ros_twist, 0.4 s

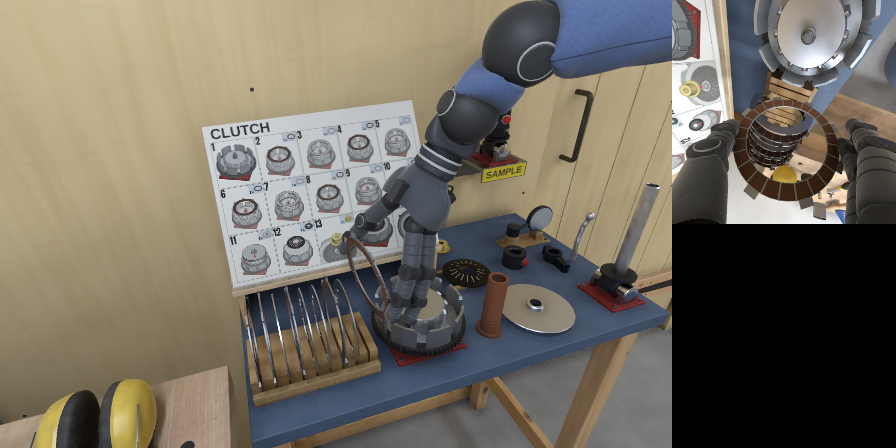R 854 6 180, 14 47 -87, -98 -6 -19, 138, tips 0 -74 184, 15 91 178, -15 83 181. Base. Camera 438 233 535, 80 -33 -50, -41 -91 -6

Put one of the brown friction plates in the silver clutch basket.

twist: {linear: {x: -0.005, y: -0.058, z: 0.010}, angular: {x: -0.93, y: -0.69, z: 0.86}}
gripper: {position: 0.123}
thumb: {thumb_x: 0.000, thumb_y: 0.000, thumb_z: 0.000}
index: {index_x: 0.000, index_y: 0.000, index_z: 0.000}
middle: {middle_x: 0.000, middle_y: 0.000, middle_z: 0.000}
cmd_vel: {linear: {x: 0.000, y: 0.000}, angular: {z: 0.000}}
